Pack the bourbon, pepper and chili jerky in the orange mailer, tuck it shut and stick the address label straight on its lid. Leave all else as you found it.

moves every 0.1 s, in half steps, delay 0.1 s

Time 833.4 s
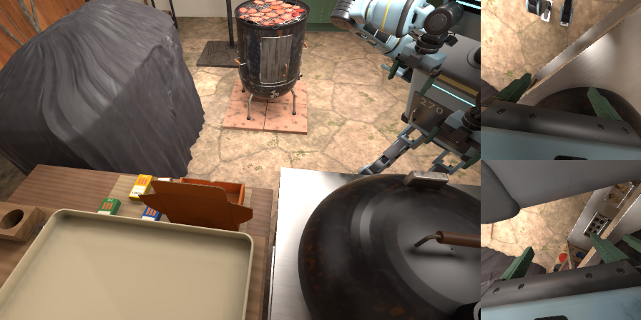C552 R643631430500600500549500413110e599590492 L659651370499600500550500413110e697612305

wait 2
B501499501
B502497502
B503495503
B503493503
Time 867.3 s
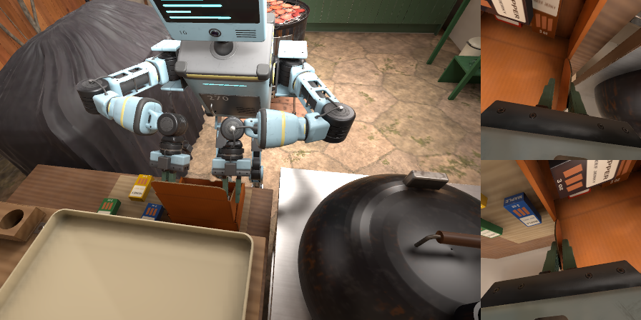C552 R440662345484572433597500476003e379616416 L491658336496572431600500494017e570626384

hold
hold
R497504507489502502500 L504502507489498502500
R497508514479502504500 L506506513479498504500e511502503
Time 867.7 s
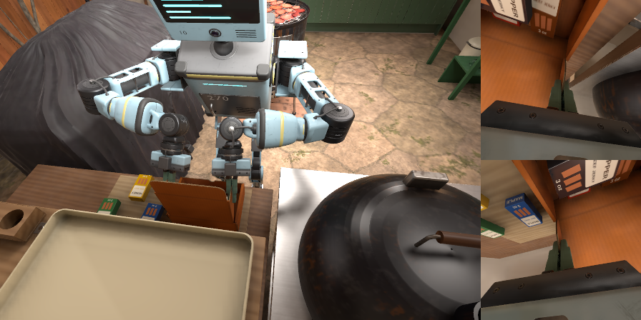C552 R440662345482571432597500475002e380616416 L491659336497571430600501496002e569626383

R498512520470504504500 L507512519470498504500
R497516523463504504500 L507514524465498505500
R497520523461504505500 L507518524461498505500
R496522521463504504500 L508520521464498506500
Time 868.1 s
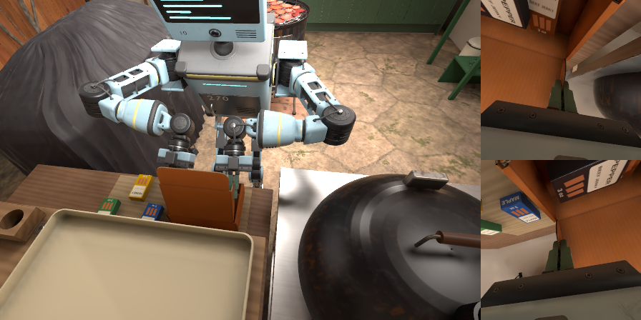C552 R441664350480552417597498475002e378619416 L492661341494552415600503495002e572629384

R497520518467502504500e511526491 L508518516468498505500
R500520516473502502500e527478486 L506516513475496506500e496518498
R502520515477502500500e565422477 L506516510477496505500
R504524514477502500500e611388470 L506516510477498505500
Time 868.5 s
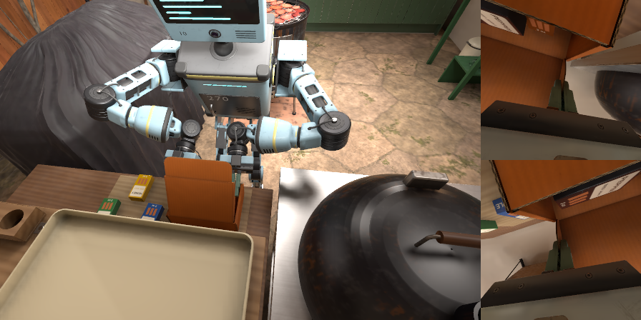C552 R441668353479530407597495476002e381621414 L492665345493529405600505494002e571636384

R502526515473502502500e636408469 L506520510474498507500
R498526513473502502500e620456474 L505518509475498506500
R495522510481502500500e587492482 L503516505482498504500
R495518508488502500518e551506488 L502510503490498503500
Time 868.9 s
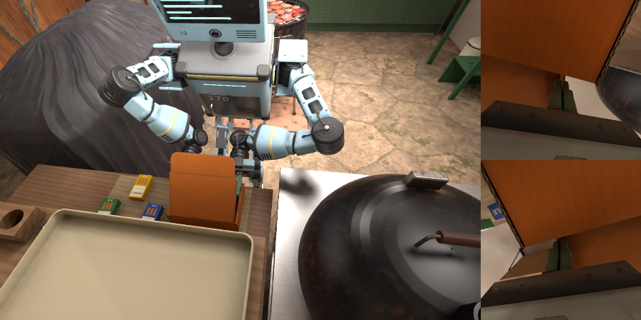C552 R442672356478509403597492477002e407604408 L493669347492508401599507493002e569641384

R496512505495502499500 L503506501497500502500
R502504511
R505500523
R508496544506504494540
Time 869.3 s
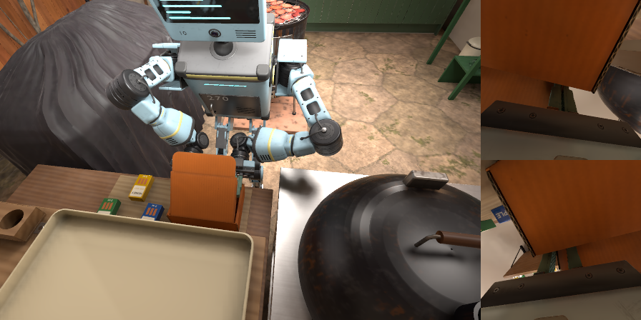C552 R441673358477504403597491477020e414605406 L493670348493504400599507493002e568643384

R514492569513508487540
R510486566521516478540e496470512
R500482542528524469529e477460521
R486476523531530462500e440464529
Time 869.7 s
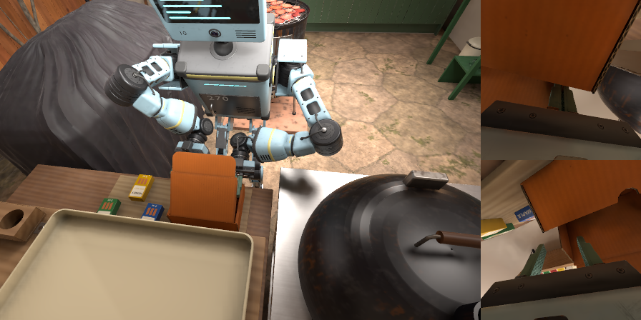C552 R443671371470520407593483467068e413602407 L493670348492504400599507493002e568643384

R469468514528530457500e405472539
R451454511520526455500e381480554
R437444512513522457500
R441438503510520459500
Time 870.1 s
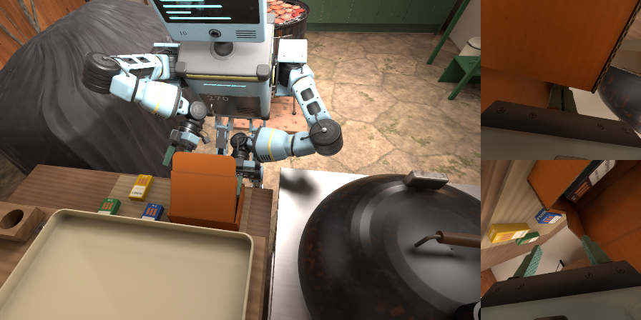C552 R435663374463547420574464443078e394595415 L493670348492504400599507493002e568643384

R459436487510520463500
R488438465515522467500
R517440447523522472500
R541446440527524474500
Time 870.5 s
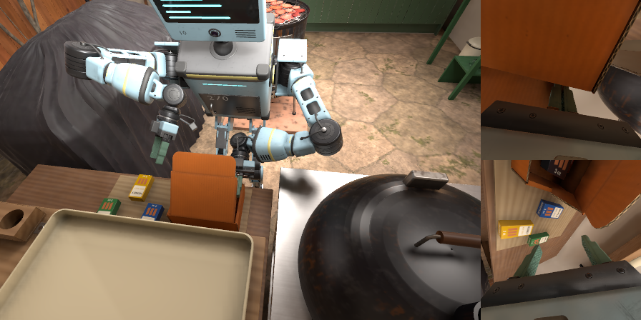C552 R429649369466565433551453428078e376592429 L493670348493504400599507493002e568643384

R557454440527524472500
R567462441528526469500
R574470445529528466500
R583480456530528465500
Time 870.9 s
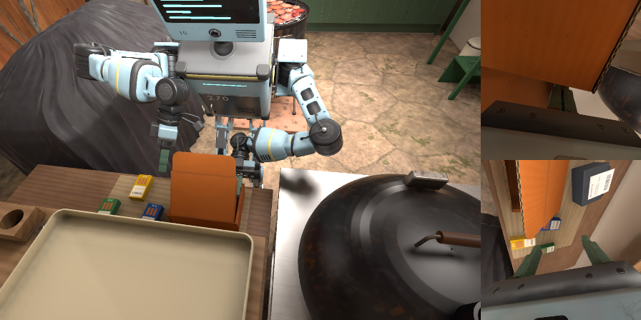C552 R444638355473587459522464409078e393590419 L493670348492504400599507493002e568643384

R589488469532528464500e590508459
R590494478535528465500e593512464
R588498486537526468500e592524467
R573502493533522473500
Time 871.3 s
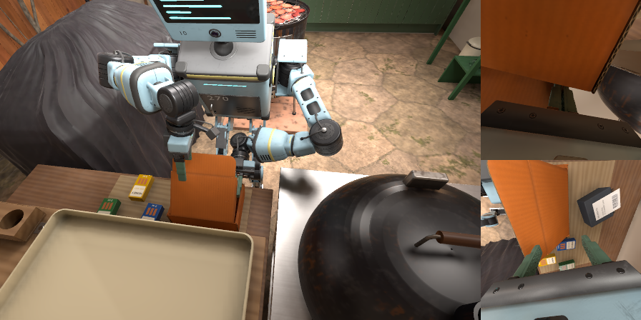C552 R461637350489598485497484401078e408592412 L493670348492504400599507493002e568643384

R549502496522516482500
R527500498513508490500
hold
hold
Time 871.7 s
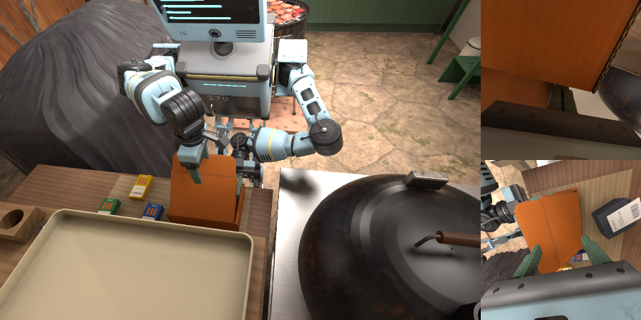C552 R471637350500600501487501401078e422597408 L493670348492504400599507493002e568643384

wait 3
R499500498
hold
hold
R500502496500504500500
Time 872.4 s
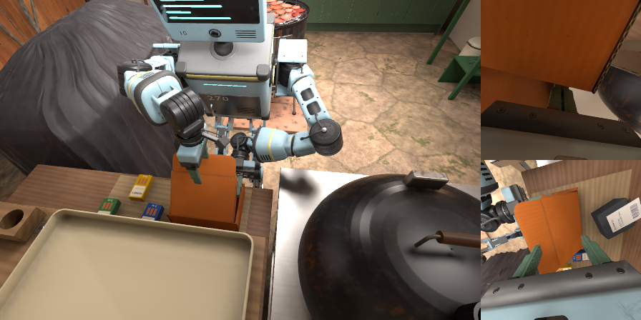C552 R471637350500600500487500401078e422597408 L493670348492504400599507493002e568643384

R501508495
R504526507500502500500
R505542523
R504542530496500500500
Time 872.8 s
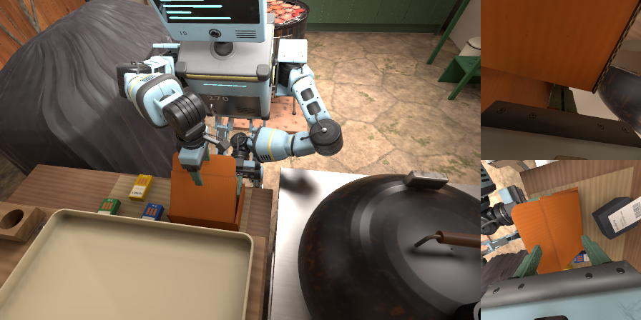C552 R472642352500600500485500401078e419599407 L493670348492504400599507493002e568643384

R505538532492500502500
R506540529489502502500
R505546523488500503500
R502550508488500503500
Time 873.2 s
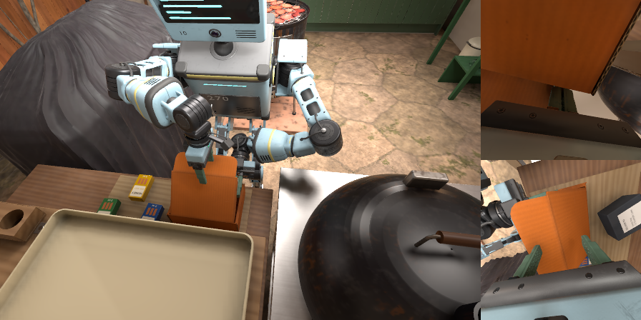C552 R472649357499600493484493401077e413599408 L493670348492503400599508493002e568643384

R499548494488500503500
R497538480489500502500
R496530474491500501500
R496520479 L500502500
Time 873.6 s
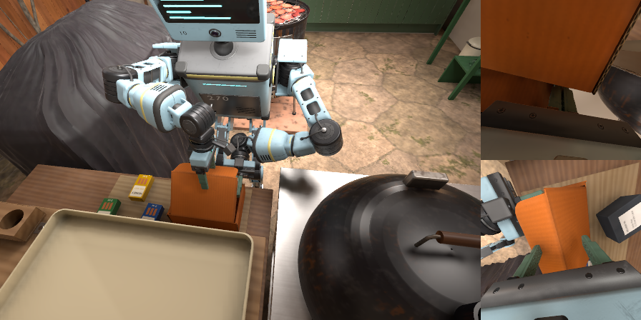C552 R472658355498599485485484402078e409602408 L493670347493504400599508493002e568643384

L500502500501500502518
R501494502
R502484515500500500500 L499502503
R503480520503500501500 L501500518502500499500
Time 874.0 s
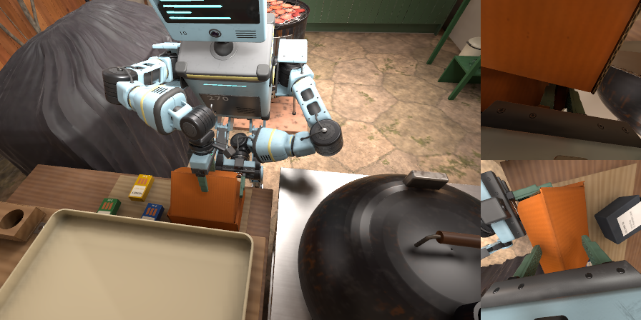C552 R472658356498599484485484402078e409602408 L494670347493504400599508493020e568643384

R503482517504500500500 L505498535503500498500
R502490511 L514500557510500494500
R500496504 L524502567518500487480e505496501
L535508542530502480500e528478504
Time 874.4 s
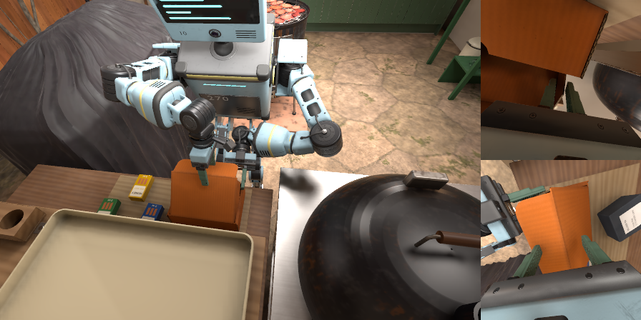C552 R473655359498599486485486402078e409600408 L496671357493511401600505493020e568645384

L543512505542504472500e560462510
L546508479548514471500e586448525
L542500470550524474500e603438538
L535494465549532480500e602438548
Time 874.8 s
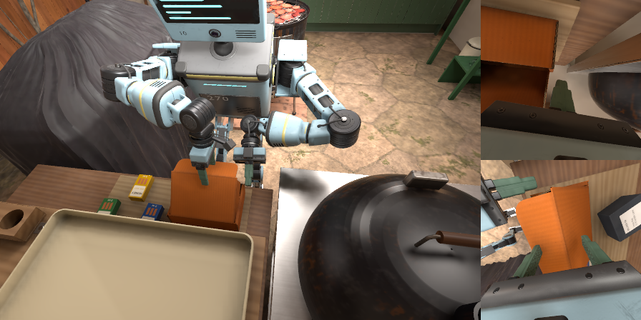C552 R473655359498599486485486402078e408600409 L505672358490543410598488484000e580637387

L523488458546540486500e588444552
Re504494502 L500488446545544489500e548452536
L478492434542544488500
L464496429539542488500
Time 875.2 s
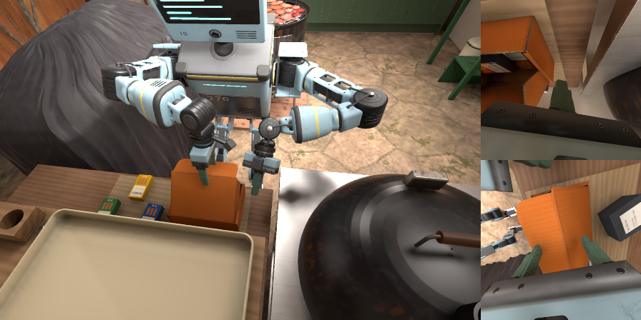C552 R473654359498599486485486402078e409600409 L508670347474572435587489452000e598625396

L458500427535542488500
L453502435530542488500
L449508447528540488500
L447512455526538489500
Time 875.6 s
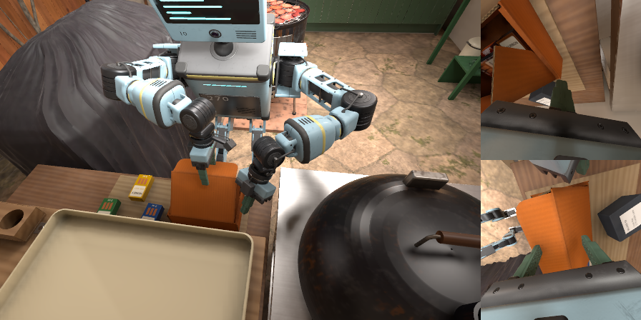C552 R473655359498599487485486402078e409599409 L498669332465587466567498426000e586621390

L446516465524536493500
L447518474520532495500
L449522477519528493500
L449534482516524495500
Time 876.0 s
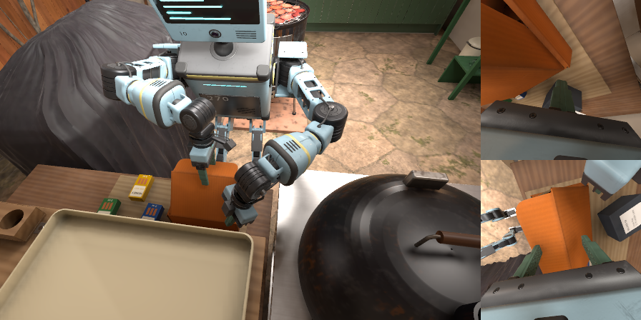C552 R473655359498599486485486402078e409599409 L486673325464593492545510411000e565625383

L448550487512522497500
L463552492508514498500
L479538496
L492522498500500500500
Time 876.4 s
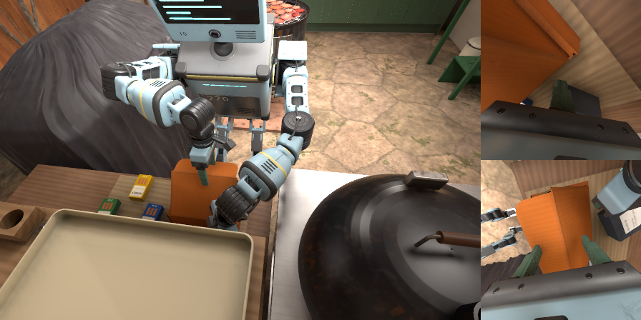C552 R473655359498599486485486402078e409599409 L476683323466594505533517407000e541632381

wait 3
L502500499
hold
R503502501 L502500499
hold
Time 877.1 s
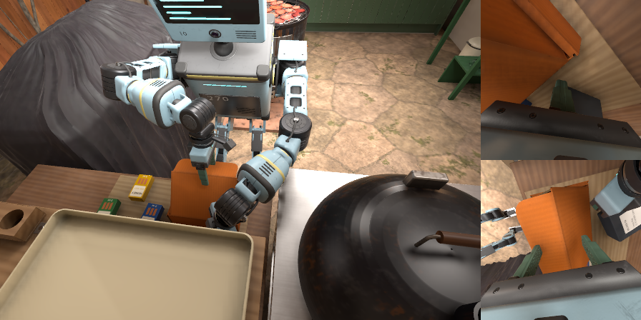C552 R473655359498599486485486402078e409599409 L476684322466594505533517407000e540633381

hold
R500522500498500501500 L503500512e520490497
R501542497496500500494 L505500523
R500546496496500500500 L505500516
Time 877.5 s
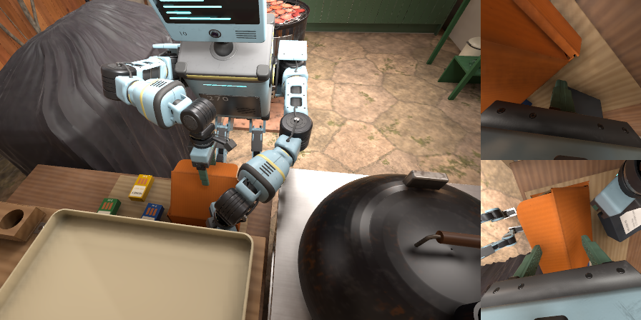C552 R473656359498599486485486402078e409600409 L476684323466594505533517407000e542632381

R499542491494500501487 L501500506
R497538488494502501500
R498534485491502501490
R499530491485500502500
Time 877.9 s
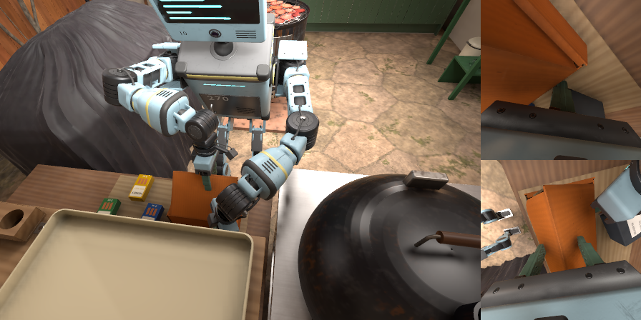C552 R473665358497598482485482403063e408603407 L476684326466594505533517407000e546631381

R500532500483500503497
R499530503480500503500
R499530505479500504500
R499526505482500504500
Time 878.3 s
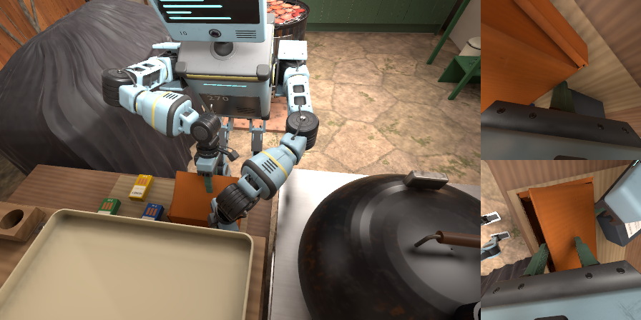C552 R473672358495595468485467407051e407603408 L476684326466594505533517407000e546631381

R500522507489500502500
R502518515506500499500
R503514524521500496520
R503512524532500495500
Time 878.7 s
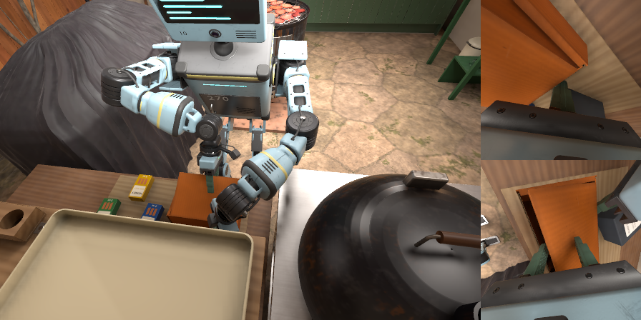C552 R473675360495593463486462409052e406604408 L476684326466594505533517407000e546631381

R501512518536500494521
R501516509535500495500
R501520506530500496500
R500520504521500496500
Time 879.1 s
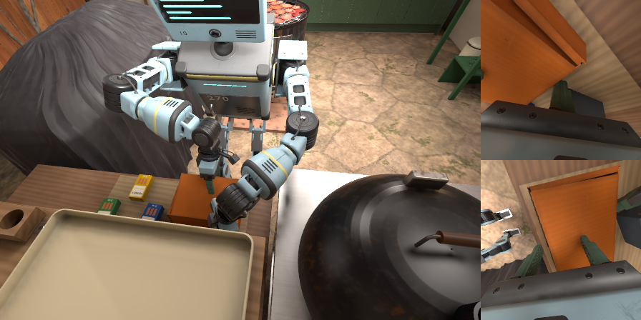C552 R474677363498599485485485402074e407609406 L477684326466594505533517407000e546631381

R499518503515500498500
R501516502
R500514500
hold
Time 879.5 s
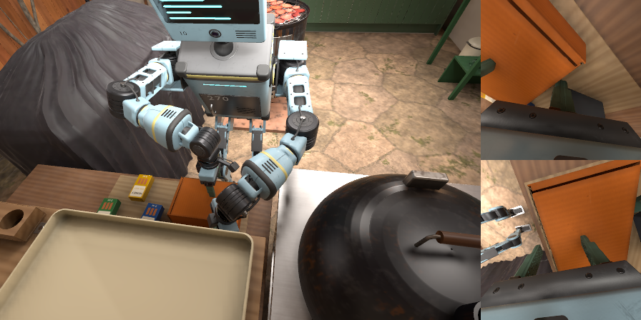C552 R474681364499600496484496401074e408613405 L476684326466594505533517407000e546631381

hold
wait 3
L499502498
hold
hold
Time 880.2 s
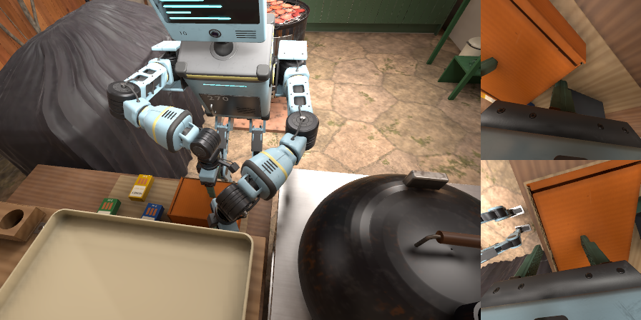C552 R474682364499600496484496401074e408613404 L476684326466594505533517407000e545632381

hold
R499486503502496499500e499488503 L504484495501498502500
R495470508502490499500e496480505 L510468489502494503500
R489458521501472502500e483476510 L513452483507480512500
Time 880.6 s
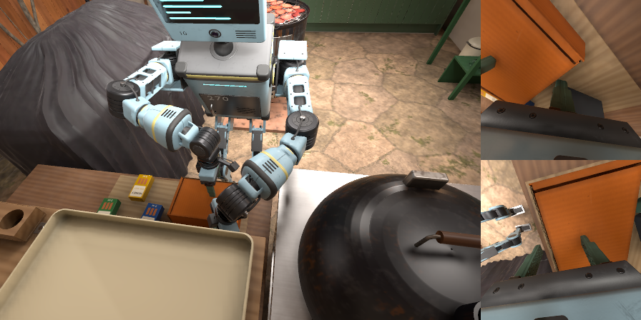C552 R474680364500600496487496401074e408612405 L477682325465594505534518408000e545631381

R483458538501452502460e472480512 L512446477515464521540
R479466543501442502460e464484515 L508454474519454528540
R476482545502438503460e466490514 L501472478523452530540
R475490548501438502472 L497484480528454530540
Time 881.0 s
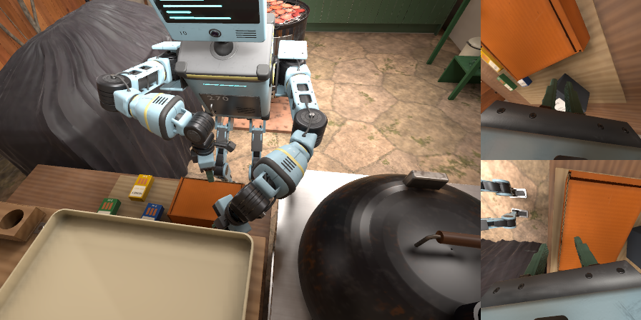C552 R470672372499600497523497403044e402608407 L479672320449586504553535423024e550629381

R476492552501438502500 L496488482530456531539
R472492557501440502500 L495490484530456531500
R471492560503444501500 L496488486530458531500
R476494550503458501500 L497486488533460531500
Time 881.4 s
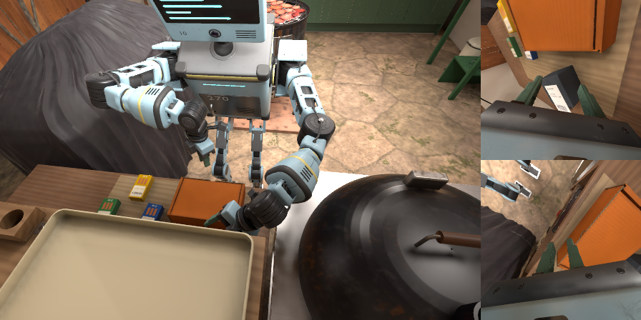C552 R464670384499600497565498424023e393607411 L478669316429570501563564455070e557634381

R484496535501474502500 L500484488535460530500
R491498520501488502500 L503484489535460530500
L504482491531464528500e541518510
R500500500 L503484493522472521500e535508507
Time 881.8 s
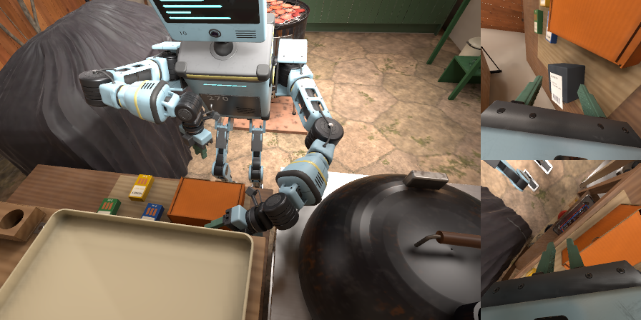C552 R461669391499600498577499436023e387607414 L478666314415553493553584492070e565640383

R502500499500500500500e501492502 L502488496516482514500
R500500500 L502496499507492508500
hold
L500502500500500500500
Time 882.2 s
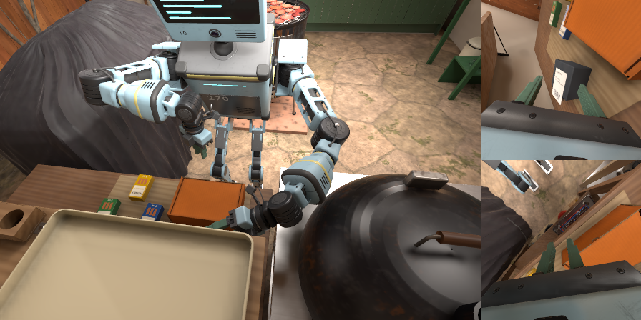C552 R461669391499600498577499436023e387606414 L479664313412545488545589506070e570641384

hold
hold
B503496503
B509490507
B515484512
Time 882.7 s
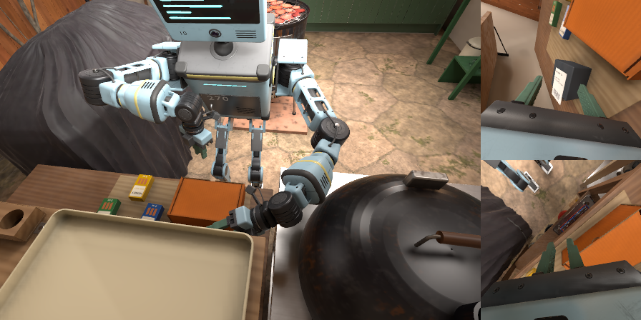C552 R461669391499600498577499436023e387606413 L479663313412545487545589507070e570642384

B521479516
B525474519
B528470522
B530468524
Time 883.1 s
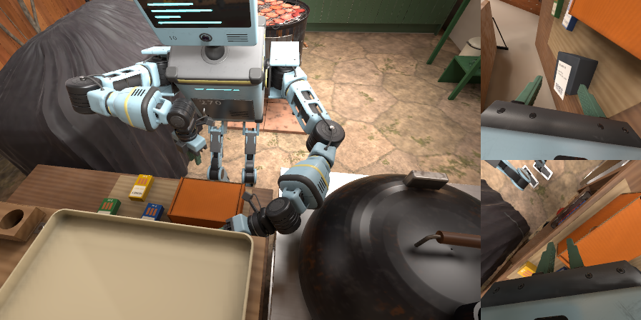C552 R455669382499600498580499440023e380606402 L477663305412545483545589509070e565642381

B532467525
B531468524
B529470523
B526473520
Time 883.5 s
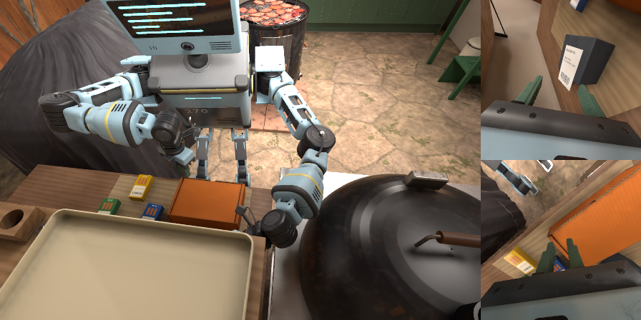C552 R447669368499600498584499446023e371606382 L475664293414546477544589512070e556642375

B522477517
B516482513
B511488509
hold
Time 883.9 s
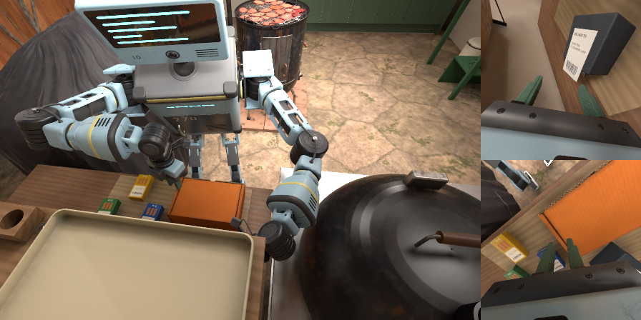C552 R442669357500600498587499451023e365606368 L473664284415546472543589514070e551642371

hold
hold
hold
hold
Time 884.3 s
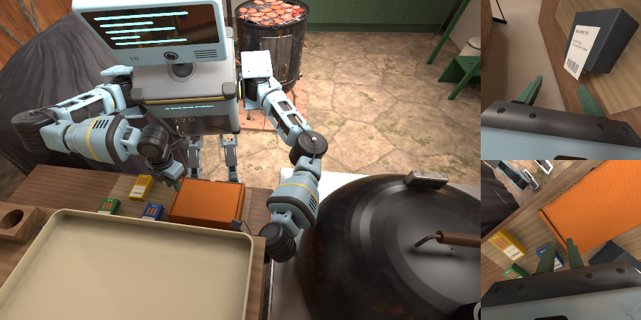C552 R442669357499600498587499451023e365606366 L474663283416545472543589514070e550642370

L493516500
L485530502
L470540497
L460540492
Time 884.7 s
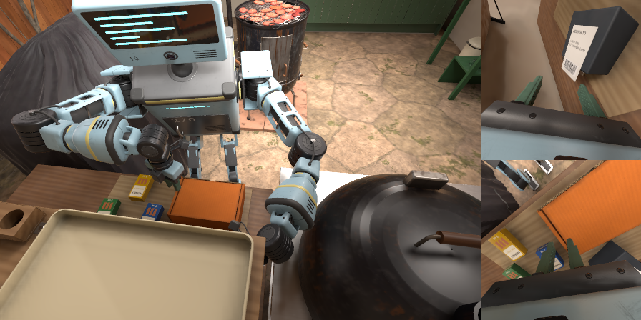C552 R442669357499600498587499451023e365606366 L472667283416546472543589515070e549643370

L459532490
L469518491
L484510496
hold
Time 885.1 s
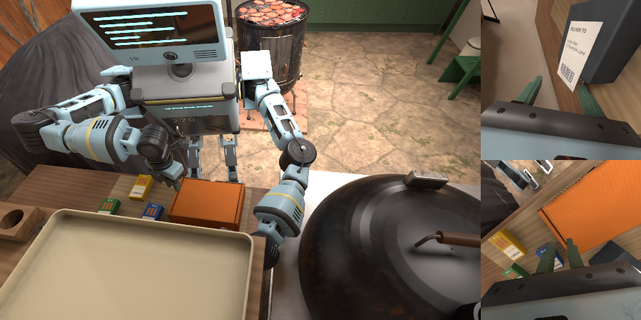C552 R441669356499600498587499451023e365606366 L464674281416546472543589515070e542647368

hold
L500498500500500500460
L500498500500500500460
L500500500500500500460
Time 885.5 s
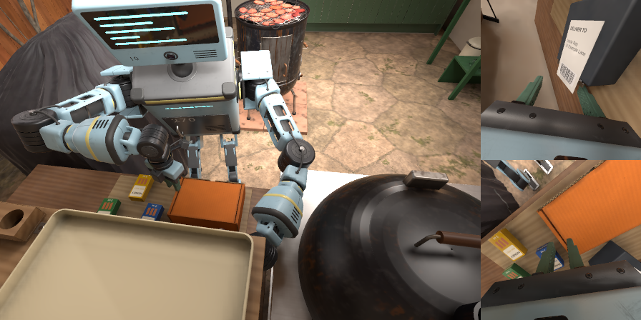C552 R441669357499600498587499451023e365606366 L464674281416545472543589515061e541647367

L498500501500500500460
L500500500500500500468
hold
L496498500
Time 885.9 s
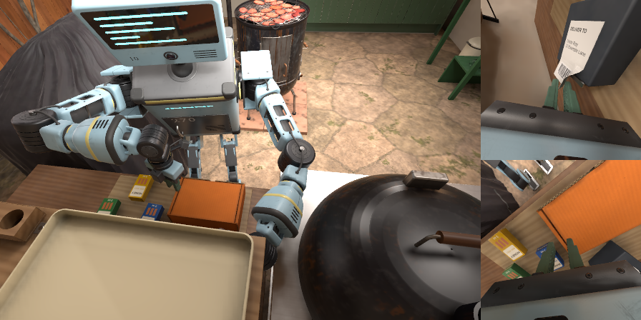C552 R442669356499600498587499451023e365606366 L464674281416546471543589515000e542647367

hold
hold
hold
hold
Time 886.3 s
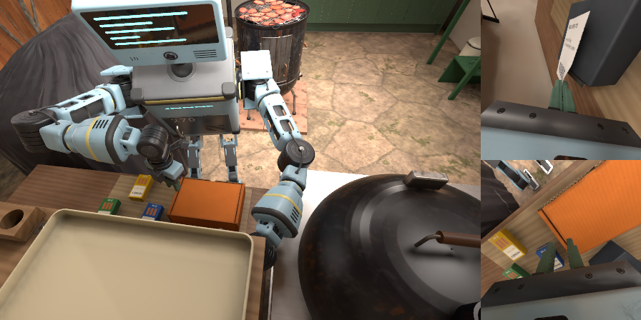C552 R441669356499600498587499451023e365606366 L463674281416545472543589515000e541647367

hold
L501500502
hold
L503500501
hold
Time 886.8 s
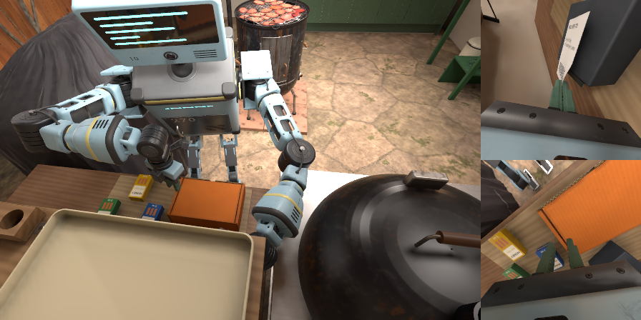C552 R441669357499600498587499451023e365606366 L464674281416545472543589515000e542647368

hold
hold
L498486501500502500500
L499470503500506500500
L500454504499514503500
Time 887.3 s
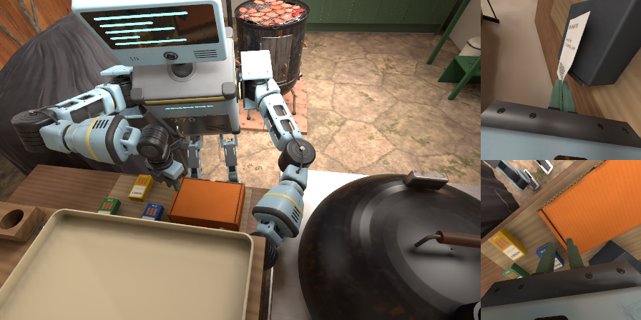C552 R441669356499600498587499451023e365606366 L464672282415545473543589514000e541646367

L502448508499522503500
L504448518499530503500
L506456534499534503500
L510470555501528502500e522484505
